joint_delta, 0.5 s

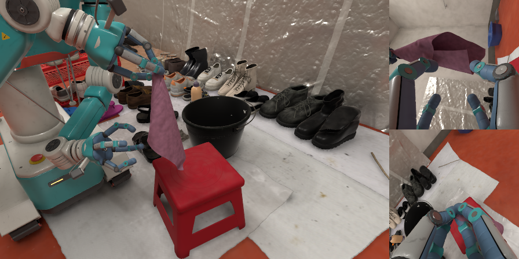R joints 72 -7 -27 92 22 -74 166, 554 185 576, 42 73 -54, -7 -57 -82, 0, tips 0 -2 124, 8 0 125, 0 9 126, -9 0 127. L joints 33 -4 -44 68 78 96 -33, 484 132 375, 76 61 23, 56 -42 -71, 62, tips 0 37 123, 38 0 123, 0 -38 123, -38 0 123. Torso joints 22. Camera 942 -55 740, -63 54 -56, 66 75 -2

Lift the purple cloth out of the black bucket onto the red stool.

R499497503501497502506500t500514492i478500486m500476485r525500484 L531475520443496528520501t500500500i500500500m500500500r500500500
